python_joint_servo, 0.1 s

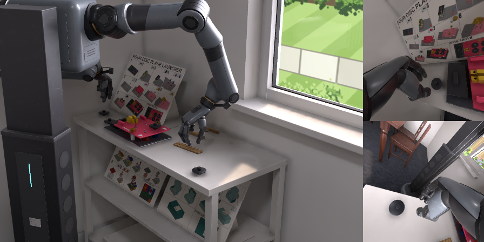R joints -21 103 -44 92 -46 62 15, 174 -481 114, 0 0 -100, -61 80 0, 21, tips 17 28 123, 25 65 125, 6 65 125, -13 40 67. L joints 23 32 -66 112 -2 -83 82, 471 34 140, -1 0 -100, -99 -11 1, 28, tips 17 -25 123, 26 -69 124, 6 -70 125, -13 -41 66. Torso joints 771. Base. Camera -1542 -1036 849, 89 31 -34, 33 -94 0
right.servo_j([-0.372, 1.795, -0.762, 1.611, -0.796, 1.085, 0.265])
right.gripper.move(0.021)
right.move_thumb(0.017, 0.028, 0.123)
right.move_index(0.025, 0.065, 0.125)
right.move_middle(0.006, 0.065, 0.125)
right.move_ring(-0.013, 0.040, 0.067)
left.servo_j([0.408, 0.564, -1.149, 1.954, -0.043, -1.456, 1.425])
left.gripper.move(0.028)
left.move_thumb(0.017, -0.025, 0.123)
left.move_index(0.026, -0.069, 0.124)
left.move_middle(0.006, -0.070, 0.125)
left.move_ring(-0.013, -0.041, 0.066)
torso.move(0.771)
base.move(0.000, 0.000, 0.000)

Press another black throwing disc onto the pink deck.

right.servo_j([-0.408, 1.747, -0.793, 1.504, -0.789, 1.091, 0.145])
right.move_index(0.026, 0.065, 0.125)
left.servo_j([0.410, 0.559, -1.150, 1.949, -0.043, -1.458, 1.425])
left.move_index(0.025, -0.070, 0.124)
left.move_middle(0.006, -0.069, 0.125)
left.move_ring(-0.013, -0.041, 0.067)
